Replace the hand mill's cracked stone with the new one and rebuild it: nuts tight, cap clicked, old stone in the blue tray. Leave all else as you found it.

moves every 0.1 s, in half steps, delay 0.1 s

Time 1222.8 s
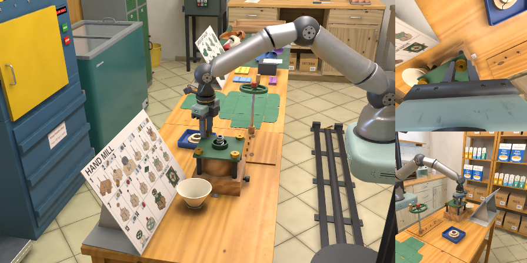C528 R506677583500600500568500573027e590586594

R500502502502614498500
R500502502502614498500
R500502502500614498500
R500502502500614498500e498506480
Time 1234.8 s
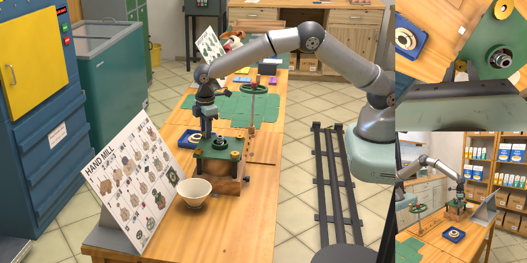C528 R506677583500600499538499407027e590587580

hold
R502500502500500498500
hold
R502500502500500498515
hold
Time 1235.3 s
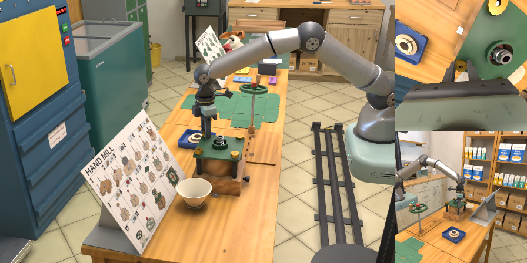C528 R506677583501600499534499406029e590587580

R500500500
hold
R500500498500490500500
R500500500500450500500
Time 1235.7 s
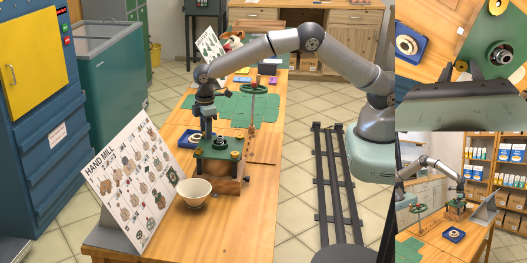C528 R506677583501600499535499406042e590587580

R500500500500406500500
R500500502498386502500
R502500500498382502500
R500500500500384500500
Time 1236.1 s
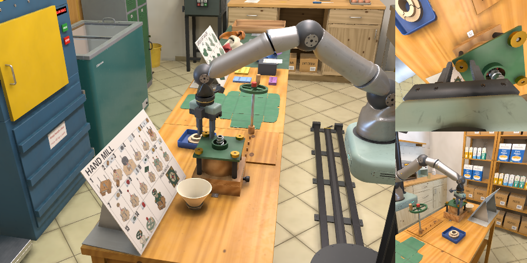C528 R506677584501600499587499451042e590587584

R498500498500384500500
R500502500500382500500
R502500502500382500500
R500500500498384500500
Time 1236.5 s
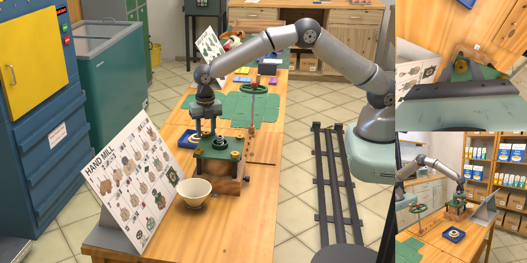C528 R506678583501600500592499538042e589586590

R498500500498384500500e498502538
R500500500498382502500
R500500500500382502500
R500500498500384500500
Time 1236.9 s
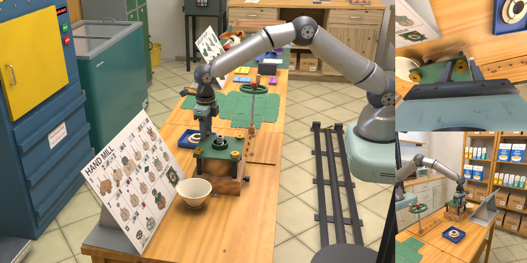C528 R506677584500600500528500596042e589586597

R500500498500384500500
R500500502500382500500
R500500500500382500500
R500502500498384500500
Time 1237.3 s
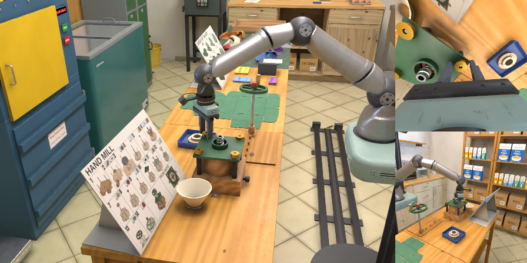C528 R506677583500600500442500582042e588588603

R500500500498384500500
R500500500500382502500e496516534
R500502500500388502500
R500500500500408500500
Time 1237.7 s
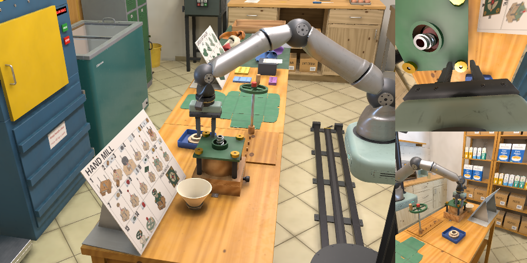C528 R506678583500600499400500506042e588591610

R500500500500434500460
R500500500500466500460
R500500500500490500467
hold
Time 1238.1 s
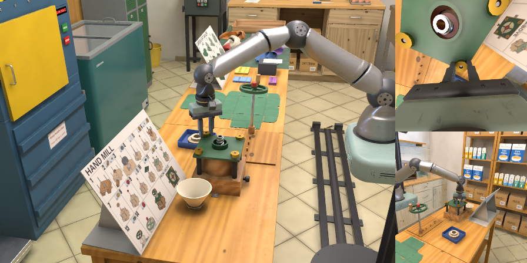C528 R506678583501600499406500465027e587593613

R500500500500508500500
R500500500500548500500
R500500500500590500500
R500500500500608500500
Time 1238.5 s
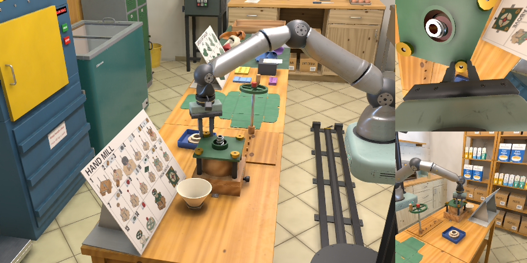C528 R506678583500600499400500490027e587592612

R500500500500612500500
R500500500502612498500
R500500500502612498500
R500500502500612500500e503490476
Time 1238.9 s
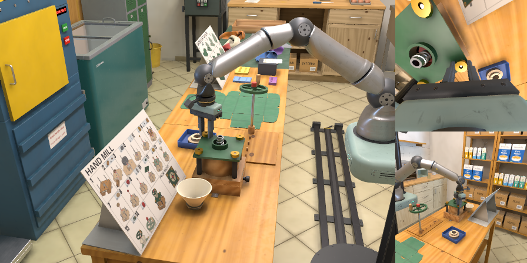C528 R506678583500600499427500568027e588589606

R498500502500612500500
R500500502500612498500
R500500502500612498500
R500500502502612498500
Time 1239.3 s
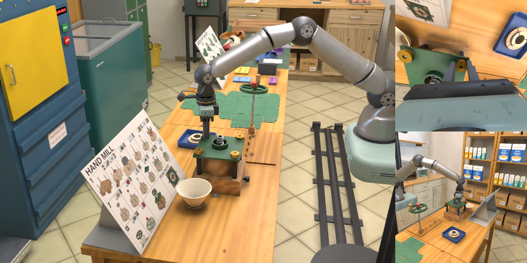C528 R506678583500600499504501600027e589587600

R500500502502612498500
R500500502502610498500
R500500502502610498500e501500476
R500500502502612498500
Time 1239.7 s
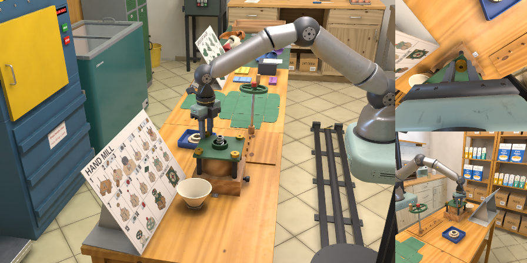C528 R506678583500600499578500563027e589586593

R500500502502612498500
R500500502502612498500
R500500502500612496500
R500500502500612496500
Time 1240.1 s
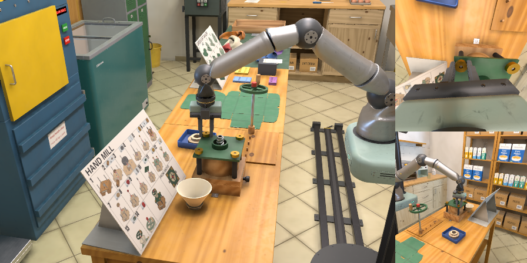C528 R506678583500600500598500482027e590586588

R500500502500612498500
R500500502500612498500
R500500502500604498500
R500500502500564498500
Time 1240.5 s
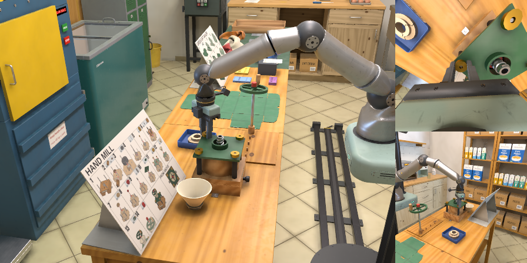C528 R506678583500600499551499414027e590587581

R500500502500522498500
hold
hold
R500500502500498498515
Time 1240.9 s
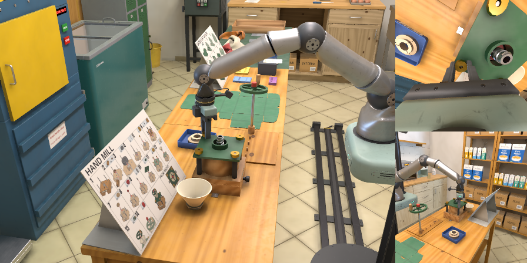C528 R506678583501600499534499406027e590587579

hold
R500500500
hold
R500500498500492500500
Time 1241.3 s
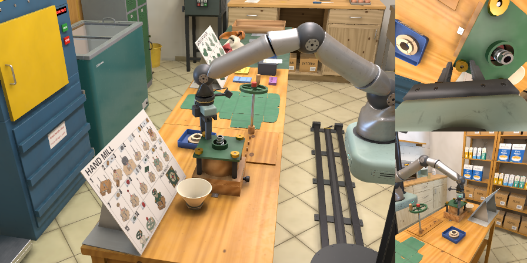C528 R506678584501600499534499406042e590587579

R500500500500450500500
R502500500500406500500
R500500500498386502500e500494536
R500500500498382502500
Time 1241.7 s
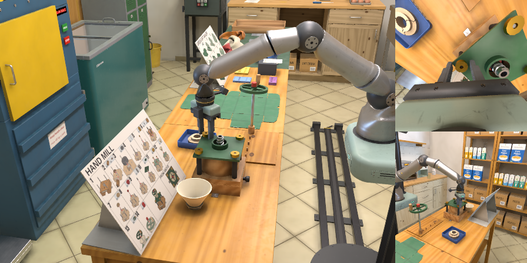C528 R506678583501600500574499433042e590587581

R500500502500382500500
R500500498500384500500
R500500498498384500500
R500500502498382500500
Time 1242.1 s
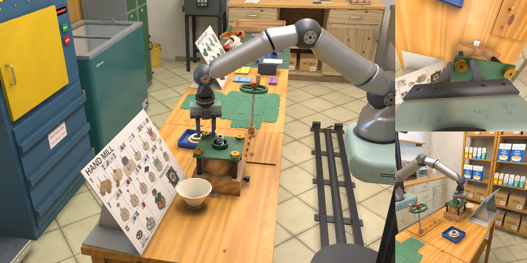C528 R506678583501600500599499516042e589586588

R500500502500382502500
R500500500500384502500
R500500498500384500500
R500502500500382500500
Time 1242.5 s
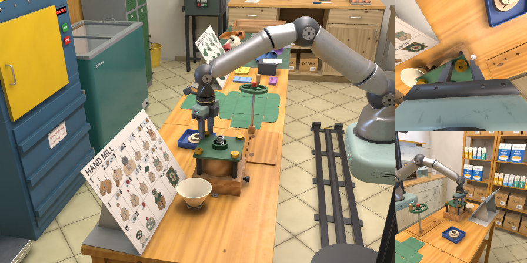C528 R506677583500600500549500587042e589586595

R500500500498382500500e496508538
R500500500498384500500
R498500500500384500500
R500500498500384500500
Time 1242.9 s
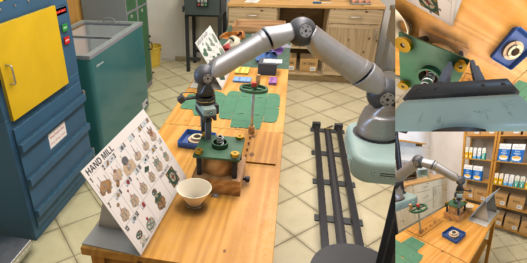C528 R506678583500600499462501593042e589588602

R500500500500382502500
R500500502498384502500
R500500500500384500500
R500502500500388500500
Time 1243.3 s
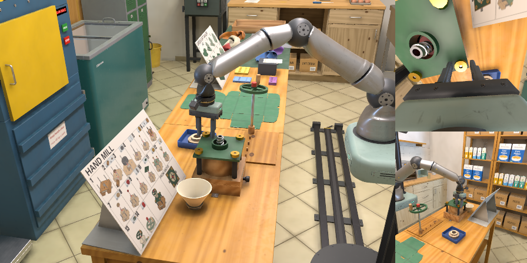C528 R506678583500600499404500528042e588590608

R500500500500408500500e497514528
R500500500500434502460
R500500500500466500460
R500500498500490500470
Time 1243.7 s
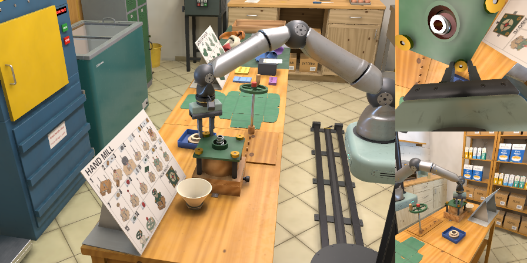C528 R506678583500600499406500467027e587593613

hold
R500500500500508500500
R500500500500548500500
R500500500500590500500
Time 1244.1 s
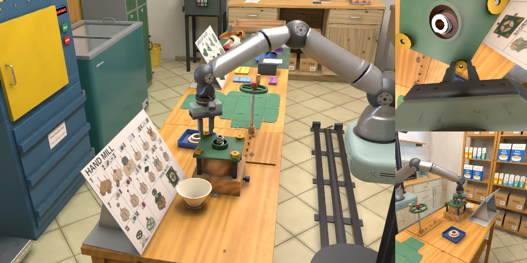C528 R506678583500600499404500472027e587593614

R500500498500608500500
R500500498500612498500
R498500500500612498500
R498500500500612498500
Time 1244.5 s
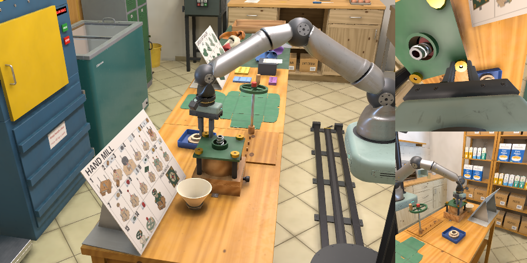C528 R506678583500600499414500551027e588590608

R498500500500612498500
R498500500500612500500
R498500500500612500500e501496476
R498500500500612498500
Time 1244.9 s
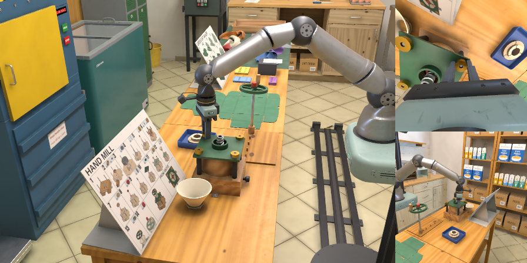C528 R506678583500600500483500598027e589587601

R498500502500612498500
R498500502500612498500
R498500502502612498500
R498500502502610498500
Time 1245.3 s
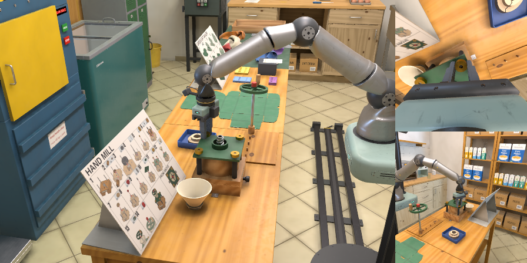C528 R506678583500600499563500578027e589586596

R498500502502612498500
R500500504502612498500
R500500504502612498500
R500500504502612496500
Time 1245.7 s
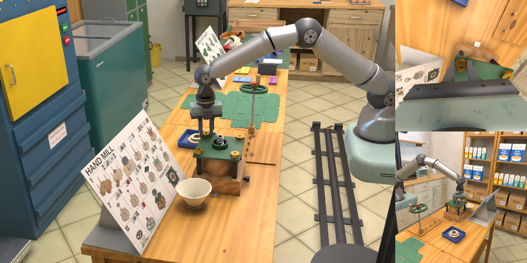C528 R506678583500600499600500503027e590586589

R500500502500612496500e496506477
R500500502500612498500
R500500502500612498500
R502500502500604498500
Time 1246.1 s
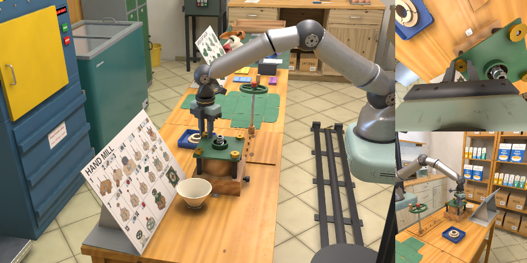C528 R506678583500600499568499426027e590586583

R502500502500564498500
R502500502500522498500
hold
hold
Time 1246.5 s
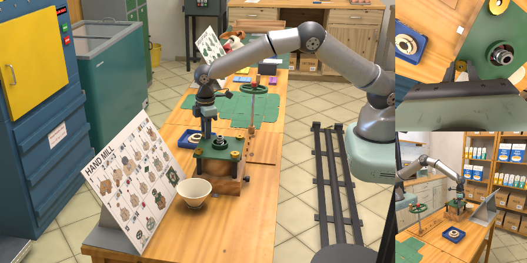C528 R506678583500600499534499406027e590587579

R502500502500498498515
hold
hold
hold
